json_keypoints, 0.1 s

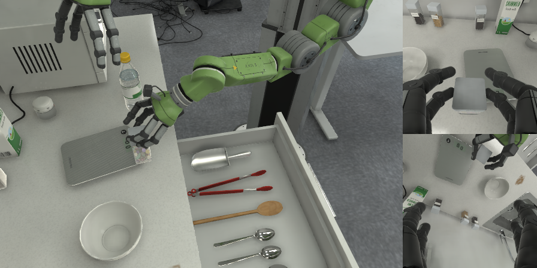R 722 -199 1320, 34 0 -94, 12 99 5, 126, tips 18 -74 147, 18 74 147, -18 74 147, -18 -74 147. L 703 -137 1070, 61 -53 -59, -66 -76 0, 42, tips 18 29 146, 18 -29 146, -18 -30 147, -18 30 147. Camera 1068 320 1721, -54 -36 -76, -55 83 0
{"right": {"points": [681.2, -199.8, 1432.9, 713.4, -271.8, 1316.7, 730.5, -126.9, 1323.4], "thumb": [18.4, -73.8, 146.7], "index": [18.4, 73.6, 146.7], "middle": [-18.4, 73.6, 146.7], "ring": [-18.4, -73.6, 146.7]}, "left": {"points": [629.7, -73.9, 1140.8, 682.4, -161.1, 1070.1, 723.3, -113.9, 1070.1], "thumb": [18.5, 29.2, 146.3], "index": [18.4, -29.2, 146.4], "middle": [-18.4, -30.0, 146.6], "ring": [-18.4, 30.3, 146.7]}}

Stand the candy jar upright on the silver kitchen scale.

{"right": {"points": [681.2, -199.8, 1432.8, 713.4, -271.8, 1316.5, 730.4, -126.8, 1323.2]}, "left": {"points": [642.9, -132.1, 1148.6, 699.6, -216.6, 1077.8, 738.6, -167.5, 1078.2], "thumb": [18.5, 29.4, 146.4], "index": [18.4, -29.2, 146.3], "middle": [-18.4, -18.3, 143.8], "ring": [-18.4, 18.2, 144.4]}}
